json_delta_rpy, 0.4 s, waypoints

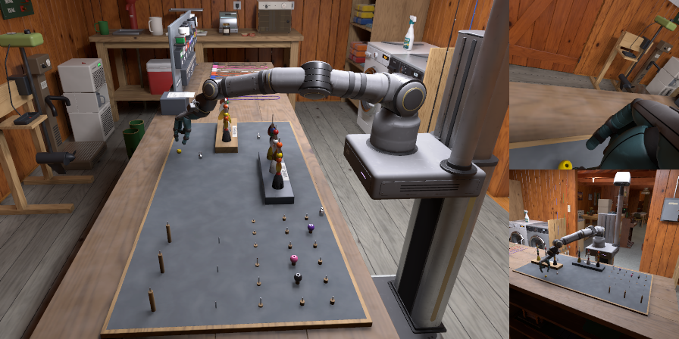R 717 -136 58, 22 22 -95, 71 -70 0, 13, tips 13 21 105, 13 58 106, 5 36 62. Base. Camera 535 999 535, -5 -88 -46, -100 5 0

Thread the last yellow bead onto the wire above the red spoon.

{"arm": {"position": {"x": 4.5, "y": 6.7, "z": -29.0}, "grip": 0.16, "thumb": {"thumb_x": 0.1, "thumb_y": -0.2, "thumb_z": 0.0}, "index": {"index_x": -0.2, "index_y": -0.2, "index_z": 0.0}, "middle": {"middle_x": 0.0, "middle_y": 0.1, "middle_z": 0.2}}, "base": {"forward": 0.1, "left": -0.2, "turn_left": 0.0}}
